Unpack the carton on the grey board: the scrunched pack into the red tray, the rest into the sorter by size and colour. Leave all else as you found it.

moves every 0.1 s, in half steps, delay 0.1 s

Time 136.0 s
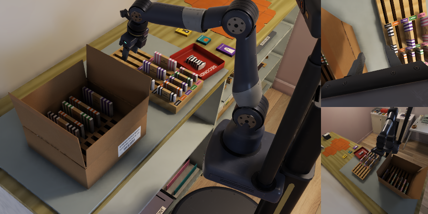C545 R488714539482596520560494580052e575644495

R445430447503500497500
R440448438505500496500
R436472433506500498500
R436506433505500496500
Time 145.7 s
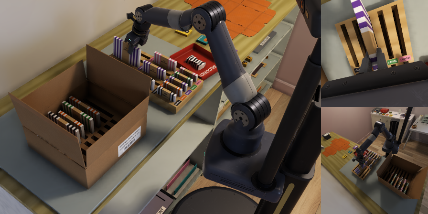C545 R489752596476595517560501580014e557665529

R494550494
R491550493
R500514500
hold
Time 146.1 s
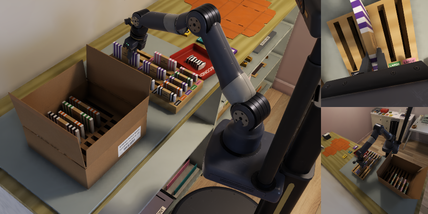C545 R487760596479597515560501580014e554669532

hold
R502502499500500500511
hold
hold
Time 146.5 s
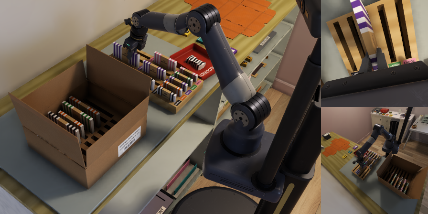C545 R487760596479597514560501580014e554669532

hold
R502484499
R502458499
R500430494
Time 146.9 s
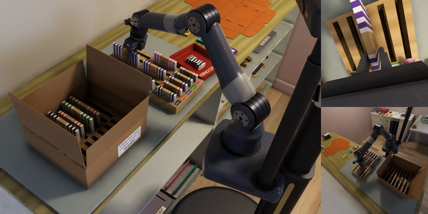C545 R488760596479597514560501580025e554669532

R498408484
R489406464
R479418440
R473432423
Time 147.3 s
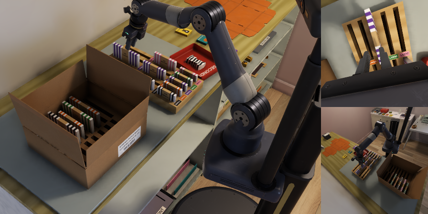C545 R486742592478597515560501580025e557663526

R473434416
R470434415
R471436417
R470434415
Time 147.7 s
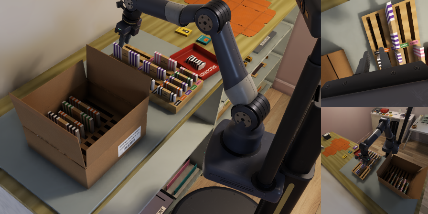C545 R480727574479597515560501580025e559656515

R470432415
R471436419
R470436415
R471442413500500500500
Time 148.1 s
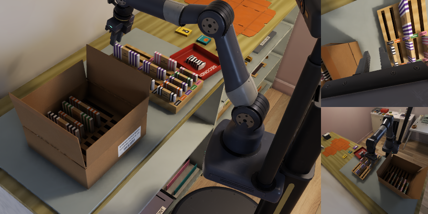C545 R473713556479597515560501580025e559652506

R471450411
R469464405
R469484401
R470512404502498499500
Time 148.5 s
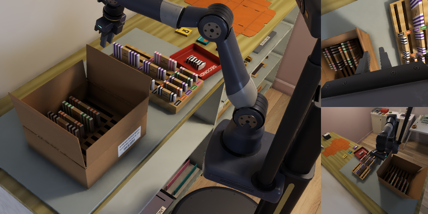C545 R466702536479597515560501580025e558651499

R473544416
R475572430
R480588443
R484594455
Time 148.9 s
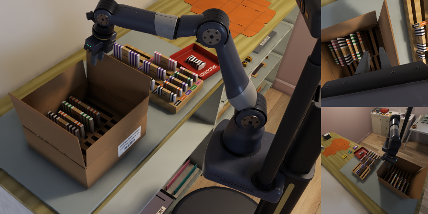C545 R460711517479596516560499580025e555652492

R485598459
R484598461
R484598461500500500500
R486588467
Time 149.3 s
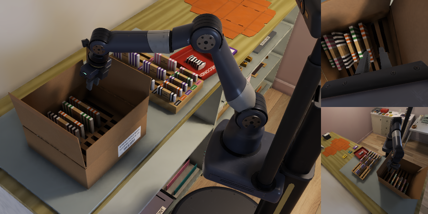C545 R456732507479597516560499580025e549656489

R489566476
R493540486
R499514496
R502502499
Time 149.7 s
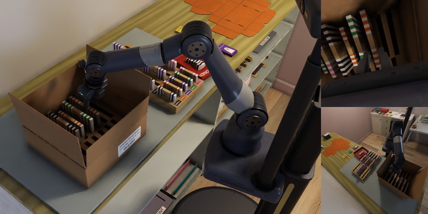C545 R452748501480597516560499580025e543660487

hold
hold
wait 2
R504496505
hold
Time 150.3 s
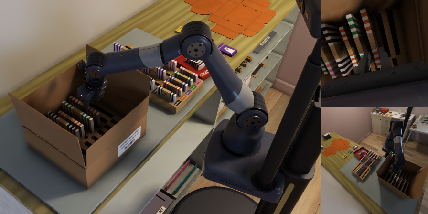C545 R452748501480597516560499580025e543660487

hold
hold
R503514501
R503532501
R503546501
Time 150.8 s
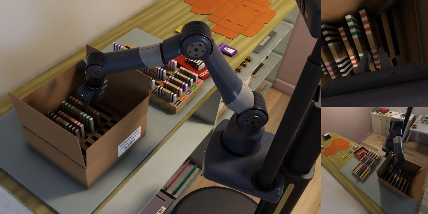C545 R453749502480597516560499580025e543661487

R504552501
R504548501
R503534501498500501485
R502516499
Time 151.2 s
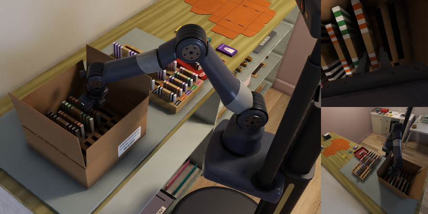C545 R453760502480597516560499580025e539664487

R501504497
hold
hold
hold
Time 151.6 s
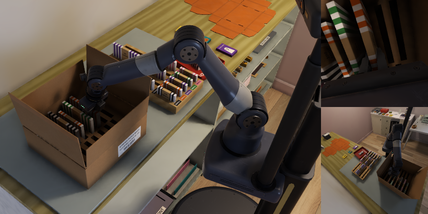C545 R452762501480597515560500580014e538665487

R503496501500500500496
R503496501500500500505
hold
hold
R502472499
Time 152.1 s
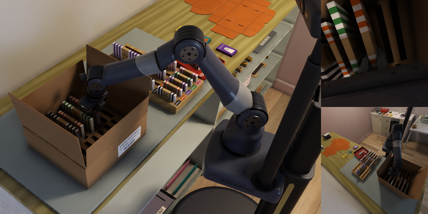C545 R452762501480597515560500580014e538665487

R503444501
R506418506
R511400513
R519394519
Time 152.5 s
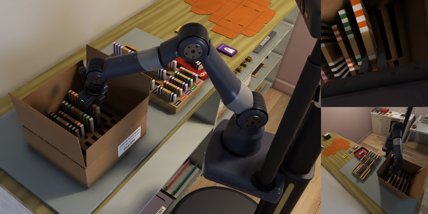C545 R453752502480597515560500580014e542661487

R523396524
R524398526
R524396526
R525396527
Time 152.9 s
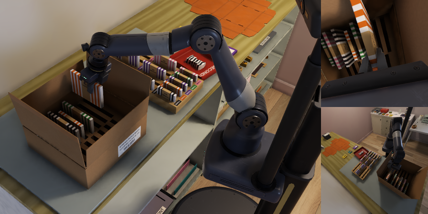C545 R457729506480597515560500580014e551654489

R525394527503502501500
R525396527
R523400530500500500500
R525404540
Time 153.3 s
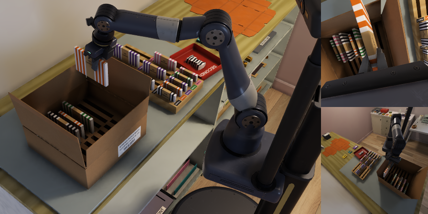C545 R462707512479596516560499580014e557651490

R528414554
R528436573
R528466590
R526502597
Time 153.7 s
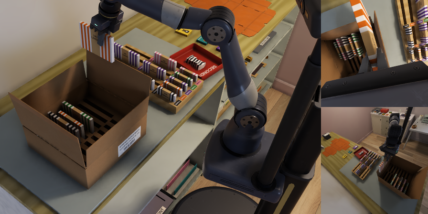C545 R467689523479597516560500580014e559650494

R524528598503500501500
R522548592503500503500
R521556584
R522566581503500503500
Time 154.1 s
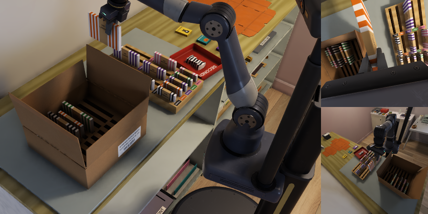C545 R471694544479596516560500580014e560651501

R521568577503500503500
R520570576503500503500
R520570576501500504500
R520570576501500504500
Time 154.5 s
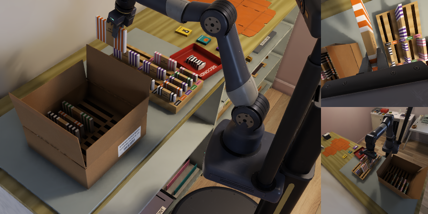C545 R475709562477596518560500580014e561652508

R520570576503500503500
R519572572503500503500
R520578567503500503500
R517588549
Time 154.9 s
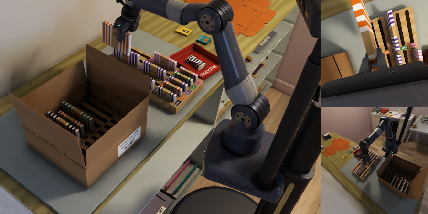C545 R479725578475595519560500580014e560656516

R513588530501500502500
R510576516
R506554506
R504526501
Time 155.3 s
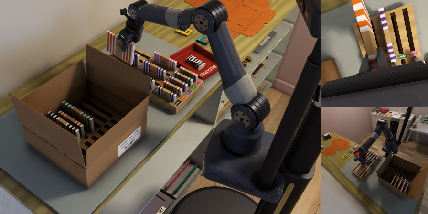C545 R482744587473594519560500580014e557661522

hold
hold
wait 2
R501498497
hold
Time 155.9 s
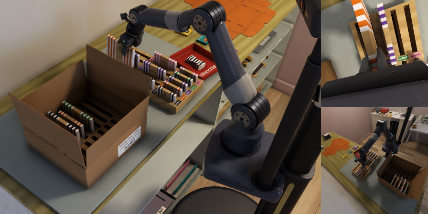C545 R482748587473594519560500580014e556661523

R499498498
hold
R501498497
hold
R504498499
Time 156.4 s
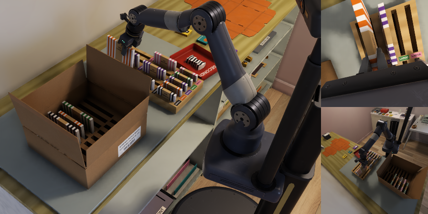C545 R482748586473594519560500580014e556662523

R504506501503500501500
R504514501
R504518499
R504516499
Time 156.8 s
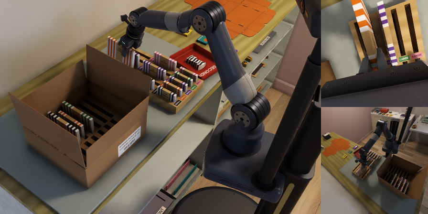C545 R482750587473594520560500580014e556662523

R507512495
R509510495
R505512496496500495500
R502516499492500490500
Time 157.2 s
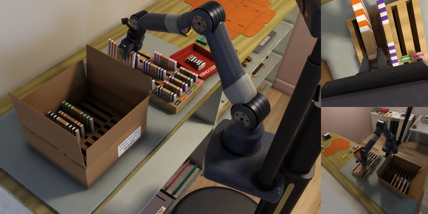C545 R483753586473594521560500580014e556662523

R500528500492500490500
R500532500495500493500
R502528499
R502522499
